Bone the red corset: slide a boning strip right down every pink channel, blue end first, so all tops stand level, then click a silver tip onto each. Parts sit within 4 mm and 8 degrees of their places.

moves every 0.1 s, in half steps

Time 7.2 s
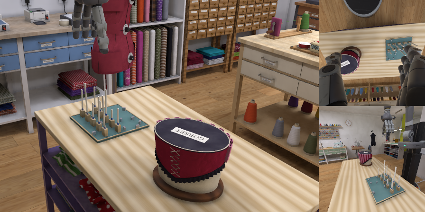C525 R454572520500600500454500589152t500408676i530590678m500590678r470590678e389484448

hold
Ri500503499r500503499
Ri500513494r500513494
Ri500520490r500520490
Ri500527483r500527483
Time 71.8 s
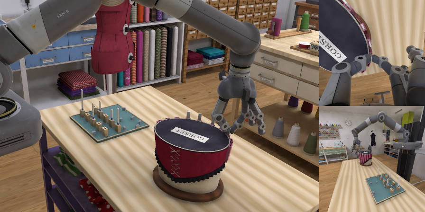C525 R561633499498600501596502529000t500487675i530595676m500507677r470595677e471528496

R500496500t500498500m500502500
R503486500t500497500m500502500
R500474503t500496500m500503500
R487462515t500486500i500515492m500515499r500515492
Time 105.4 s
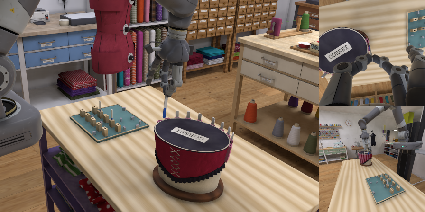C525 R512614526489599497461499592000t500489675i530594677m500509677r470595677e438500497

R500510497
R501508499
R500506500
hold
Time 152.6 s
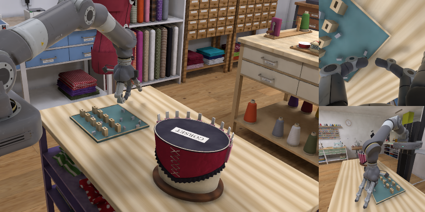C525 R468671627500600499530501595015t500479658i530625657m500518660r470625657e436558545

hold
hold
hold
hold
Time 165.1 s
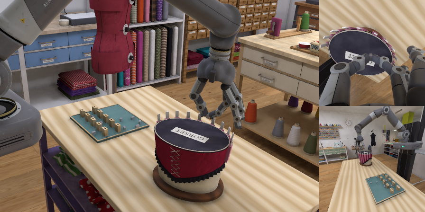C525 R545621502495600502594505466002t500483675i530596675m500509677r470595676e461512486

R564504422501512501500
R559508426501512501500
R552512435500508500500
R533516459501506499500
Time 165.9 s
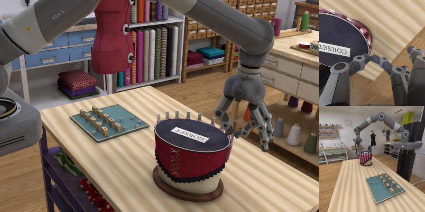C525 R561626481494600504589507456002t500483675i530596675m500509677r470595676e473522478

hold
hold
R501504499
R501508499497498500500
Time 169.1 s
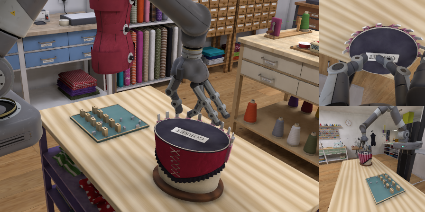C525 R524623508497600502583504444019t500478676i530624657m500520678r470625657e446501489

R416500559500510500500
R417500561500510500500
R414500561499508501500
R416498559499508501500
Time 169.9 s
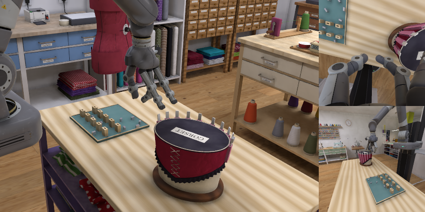C525 R487623535499600501574502433019t500478676i530624657m500520678r470625657e424492493

R419520559500508500500
R419530557499508501500
R423538555497510500500
R425548554499510499500
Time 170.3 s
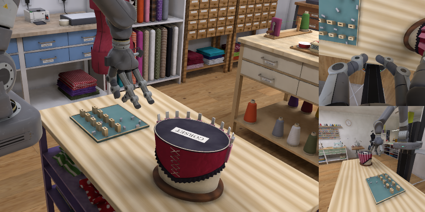C525 R470630548499600500569500427019t500478676i530624657m500520678r470625657e418493498

R430556551501508499500
R435564547501508499500
R439570543500508500500
R442574540500510500500
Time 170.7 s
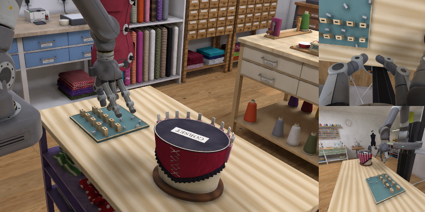C525 R455645559500600499564500423019t500478676i530624657m500520678r470625657e415499510

R443576539501510499500
R446576536501510499500
R452572534500508500500
R459566530500506500500
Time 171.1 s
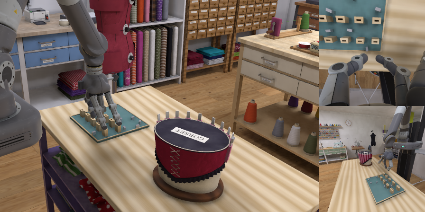C525 R444662567500600498558499419019t500478676i530624657m500520678r470625657e412508523

R475550518
R490532507
R499514501
R500504500
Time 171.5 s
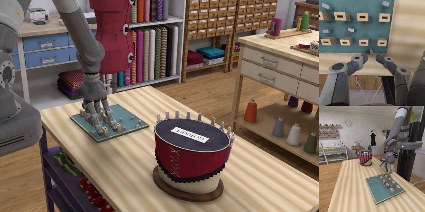C525 R442668569500600499558499418019t500478676i530624657m500520678r470625657e412514529

hold
hold
R499506499
R499516499500496500500
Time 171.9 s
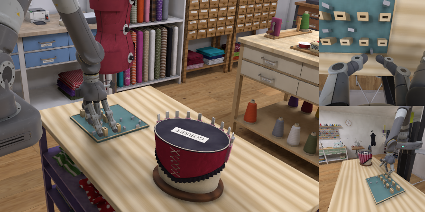C525 R441669568500600499558499419019t500478676i530624657m500520678r470625657e412514529

R500528500
R501534499
R501532499
R500524500
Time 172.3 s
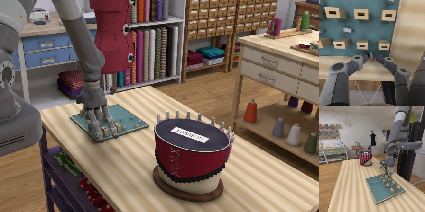C525 R442676568500600499559499419019t500478676i530624657m500520678r470625657e414519533

R499516501
R500514500
hold
hold
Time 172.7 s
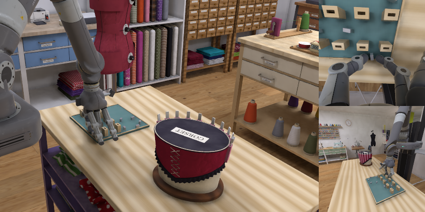C525 R441678569500600499559499419018t500479676i530624657m500520678r470625657e415520534

Rt500504500m500497500
Rt500505500m500496500
Rm500496500
Rt500505500m500496500
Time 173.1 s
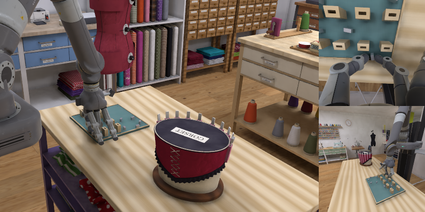C525 R441678569500600500559500419013t500480676i530624657m500516678r470625657e415520534

Rt500506500m500496500
Rm500496500
Rt500507499m500496500
Rt500508499m500495500
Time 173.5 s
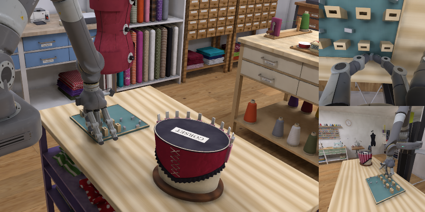C525 R441677569500600500559500419007t500482677i530624657m500512678r470625657e415520533

Rt500503499m500499500
Rt500508497i500499501m500491496r500497502
Rt500515493i500495504m500481490r500493506
Rt500520491i500492507m500475487r500493506
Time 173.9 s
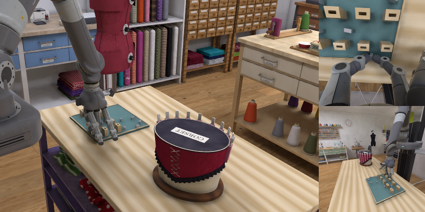C525 R441678569500600500559500419003t500484676i530621660m500510677r470620661e415520533

R502504496i500493506m500477488r500492506
R502492496t500518492i500492506r500492506
R502476496i500491506r500492506
R503448497i500493505m500476488r500492505e488464473
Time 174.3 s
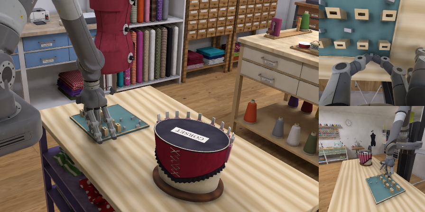C525 R442674568500600499559499419002t500485676i530611668m500510677r470611668e414518532

R507426496500498500500i500492505r500492505e487450460
R525416485500494500500i500492505r500492505e495444447
R541416473500488500500t500516493i500495503r500492505e506446439
R554416466500484500500i500496502r500494503e516448435
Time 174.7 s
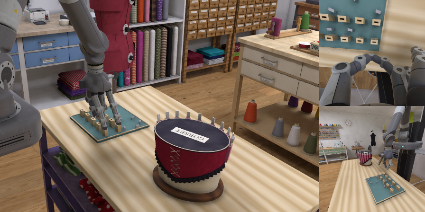C525 R448656564501600500564500423002t500485675i530603673m500510677r470601674e413507521

R556418464500482500500e516452435
R556420464500482503500
R558422462500484503500i500497501r500497501
R565426461499484501500
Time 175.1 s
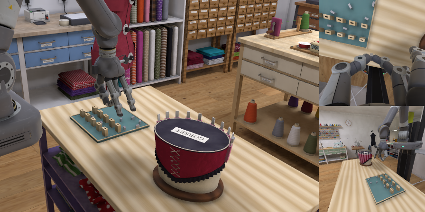C525 R461638556500600501574501432002t500485675i530599674m500510677r470597675e417497506

R568432458499484501500i500496501r500497501
R574442456500484500500i500496502
R578450452501482501500
R581460449500482503500
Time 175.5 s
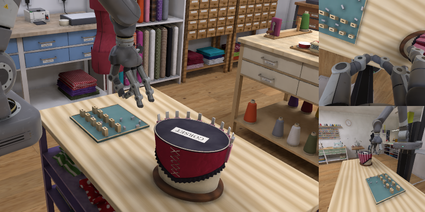C525 R477625545499600502582502443002t500485675i530595676m500510677r470595676e420492496

R585468448499484501500
R587480446500484500500
R588490445500484500500
R590496444501484501500
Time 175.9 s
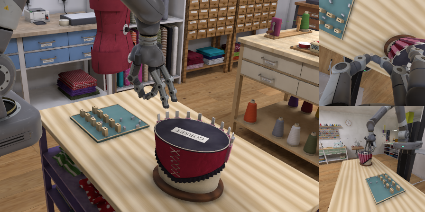C525 R496621533498600502589503454002t500485675i530595676m500510677r470595676e428493492

R590500444501484501500
R590500444500486500500
R588500445500486500500
R588500445500484500500
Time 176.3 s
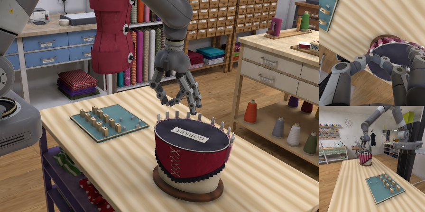C525 R513621522496600502593504463002t500485675i530595676m500510677r470595676e439498490

R590500444500484500500
R590500444500486500500
R590500444500486500500
R588500445500484500500
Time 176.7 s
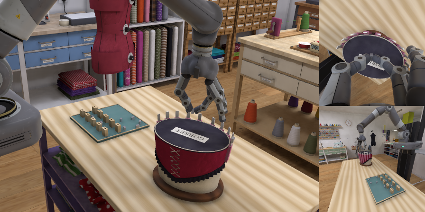C525 R535621508495600502597505476002t500485675i530595676m500510677r470595676e452505488

R588502445500484500500m500475487
R587502444501482501500
R587504444503482500500
R582508448501484499500
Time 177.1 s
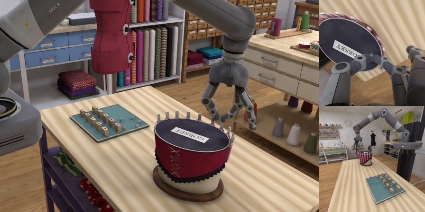C525 R555622495494600502599507490002t500485675i530595676m500510677r470595676e466516483

R571512456500486500500
R546516470
R522520485500496497500
R506512495500498497500
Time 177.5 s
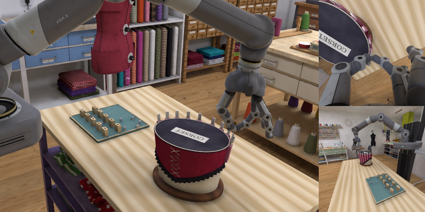C525 R563626490493600502600507496002t500485675i530595676m500510677r470595676e475525479

hold
hold
R500502500
R499504501
R499508501497500500500
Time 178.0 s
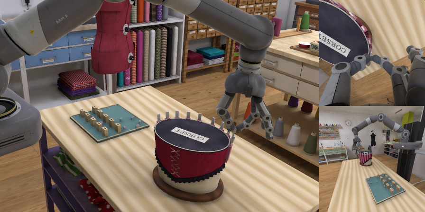C525 R563626490494600502600506496002t500485675i530595676m500510677r470595676e475525479

R500510500
R500510500
R499510501
R497510500
